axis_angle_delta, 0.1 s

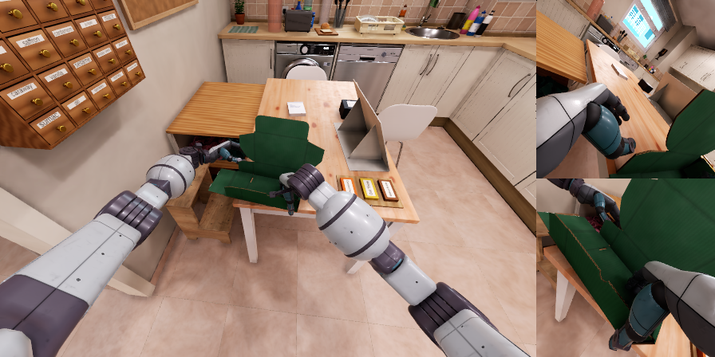R 689 -39 765, -2 -4 -100, 97 22 -3, 103, tips 21 -3 153, 30 119 155, 6 120 155. L 913 170 783, -15 -94 -31, -99 16 -1, 40, tips 22 -28 153, 29 -88 155, 6 -88 154. Base. Head 4 48. Camera 200 6 1425, 67 5 -74, 7 -100 0

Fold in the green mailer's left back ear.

right position: -0.4 0.0 -1.3; rotation: -0.10 1.00 0.02 3.1; gripper: 8.8; thumb: 0.0 0.0 0.0; index: 0.0 0.0 0.0; middle: 0.0 -0.7 0.2
left position: 0.2 0.0 -0.2; rotation: 0.27 0.95 0.14 0.1; gripper: 3.9; thumb: 0.0 -0.1 -0.1
head: 0.1 0.0
